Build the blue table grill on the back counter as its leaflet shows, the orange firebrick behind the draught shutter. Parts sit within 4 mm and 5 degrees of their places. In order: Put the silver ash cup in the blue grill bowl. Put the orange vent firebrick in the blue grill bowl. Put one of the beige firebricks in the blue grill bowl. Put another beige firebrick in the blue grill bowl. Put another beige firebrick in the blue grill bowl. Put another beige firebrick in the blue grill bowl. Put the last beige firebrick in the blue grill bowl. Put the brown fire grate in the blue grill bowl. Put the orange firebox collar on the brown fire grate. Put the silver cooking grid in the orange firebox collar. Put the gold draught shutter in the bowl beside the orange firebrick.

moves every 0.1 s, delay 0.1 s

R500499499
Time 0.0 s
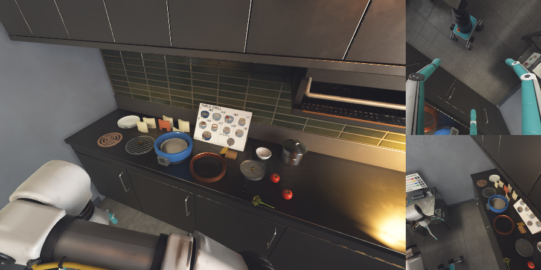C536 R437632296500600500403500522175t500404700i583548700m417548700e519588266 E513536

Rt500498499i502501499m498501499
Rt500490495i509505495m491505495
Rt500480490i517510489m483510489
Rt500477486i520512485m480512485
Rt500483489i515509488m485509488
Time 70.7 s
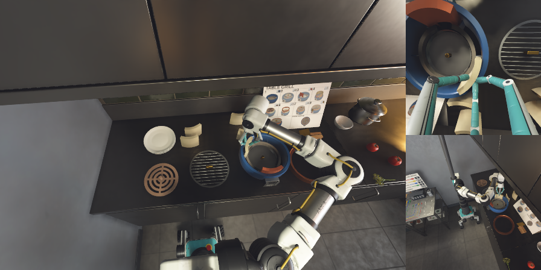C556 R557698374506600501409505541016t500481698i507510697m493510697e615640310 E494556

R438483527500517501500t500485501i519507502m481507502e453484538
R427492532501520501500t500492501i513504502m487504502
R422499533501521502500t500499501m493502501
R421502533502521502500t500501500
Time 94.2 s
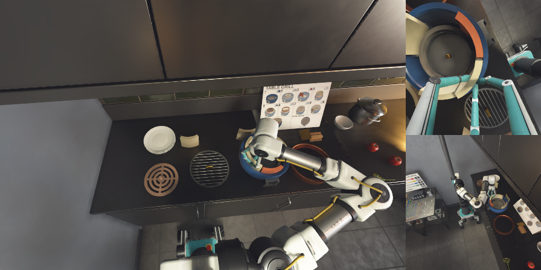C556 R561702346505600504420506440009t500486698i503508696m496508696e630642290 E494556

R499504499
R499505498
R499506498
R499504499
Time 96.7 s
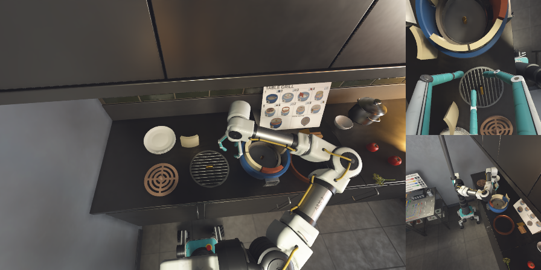C556 R529694362504600501447503415055t500466699i529517699m471517699e602631319 E494556

R425504534499475502500e436500539
R425504534499476502500e433502535
R425504534500476502500e432504530
R426504534500476502500e429507526
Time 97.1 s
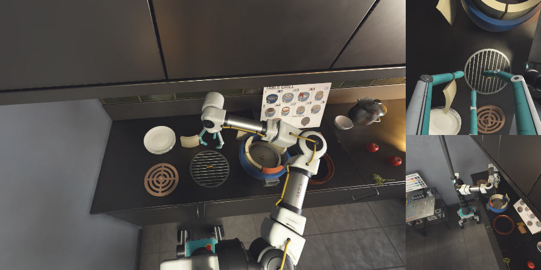C556 R504695374503600499474500403055t500466700i530517700m471517700e579631331 E494556

R430505532500476502500e430509521
R437508529500478501500e433511516
R455513520501482501500e454512510
R473517511501486501500e474513506
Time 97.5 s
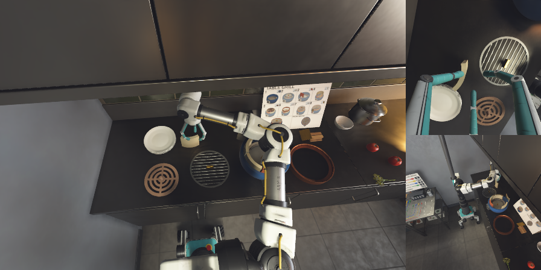C556 R482698384502600499501499400055t500466700i530517700m471517700e557634337 E494556

R489514504
R497507501501496501500
hold
hold
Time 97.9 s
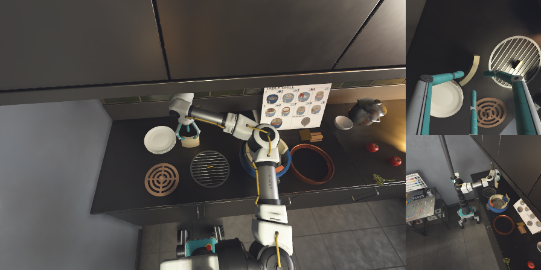C556 R478702387501600499511499401055t500466700i530517700m471517700e555636338 E494556

hold
hold
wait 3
R501507500500501500500t500505500i495497500m504497500
R503515500501501500500
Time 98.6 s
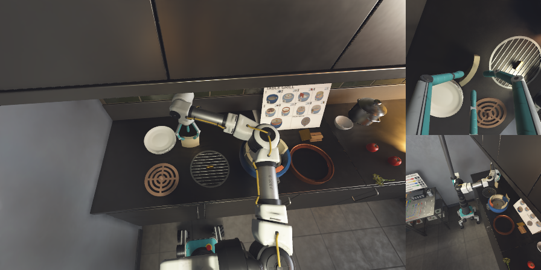C556 R478702387500600500511499401055t500466700i529517700m471517700e555637338 E494556

R504522500t500501500i499499500m501499500
R502523500t500507499i491495498m509495498
R500523499t500502500i499500500m502499500
R499520499t500505499i494497499m506497499
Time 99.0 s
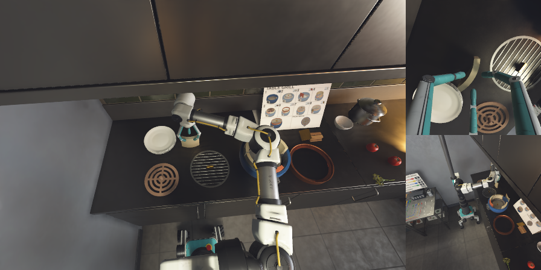C556 R479710387500600500510500400038t500474699i521512699m478512699e557641338 E494556

R499514499t500497501i504502501m497502501
hold
hold
hold
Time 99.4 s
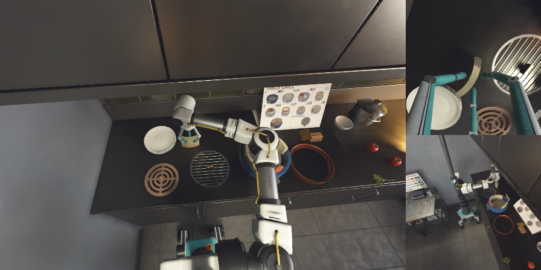C556 R479714387500600500510500401043t500471700i524514700m476514699e557643339 E494556

hold
Rt500507500i495497500m505497500
R499500499t500512500i490494500m510494500
Rt500513500i489494500m511494500
Rt500506500i490494500m510495500
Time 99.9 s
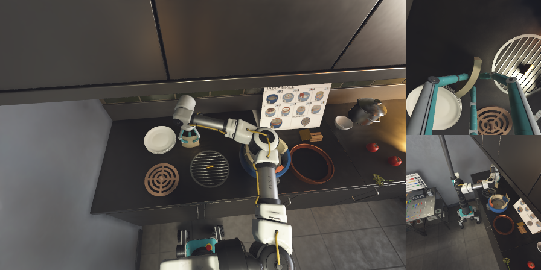C556 R479715387500600500510500401022t500483700i516509700m485509700e557643339 E494556

R499499498t500500499i495497500m501500500
Rt500509497i493495497m507495497
Rt500523492i480488490m520487490
Rt500532487i468480482m533480482
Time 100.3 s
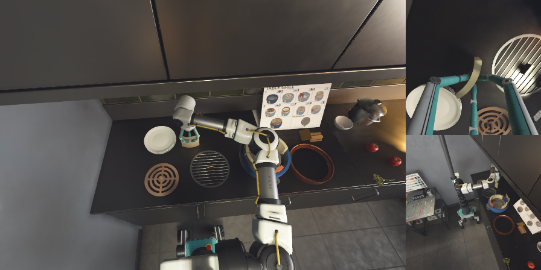C556 R479715387500600500510500401012t500484699i508508698m492508698e557643339 E494556

R499497499t500534484i470477481m531477481
R499494499t500533485i476477485m524477485
R499485499t500531487i477476485m523476485e498490499
R500475498500501500500t500532486i477475484m524475484
